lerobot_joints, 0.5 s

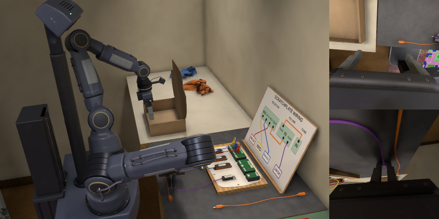R joints 11 69 32 124 19 -16 77, 331 89 16, 8 70 -71, -99 11 0, 12. L joints 2 -8 -21 126 -25 52 -11, 289 359 198, 8 0 -100, 0 -100 0, 110. Torso joints 576. Base. Camera 160 -1200 975, 11 89 -44, 98 -17 -8
{"right_j1.pos": 11.3, "right_j2.pos": 68.7, "right_j3.pos": 32.2, "right_j4.pos": 124.3, "right_j5.pos": 19.2, "right_j6.pos": -15.6, "right_j7.pos": 77.1, "right_grip.pos": 11, "left_j1.pos": 2.2, "left_j2.pos": -8.0, "left_j3.pos": -21.1, "left_j4.pos": 125.5, "left_j5.pos": -24.6, "left_j6.pos": 51.7, "left_j7.pos": -10.7, "left_grip.pos": 100, "t1.pos": 575.8, "forward.pos": 0.0, "left.pos": 0.0, "turn_left.pos": 0.0}

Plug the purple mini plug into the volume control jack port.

{"right_j1.pos": -16.1, "right_j2.pos": 45.3, "right_j3.pos": 10.9, "right_j4.pos": 120.6, "right_j5.pos": 25.8, "right_j6.pos": 11.1, "right_j7.pos": 86.3, "right_grip.pos": 0, "left_j1.pos": 2.3, "left_j2.pos": -7.9, "left_j3.pos": -21.1, "left_j4.pos": 125.6, "left_j5.pos": -24.7, "left_j6.pos": 51.6, "left_j7.pos": -10.7, "left_grip.pos": 100, "t1.pos": 576.6, "forward.pos": 0.0, "left.pos": -0.2, "turn_left.pos": 0.0}
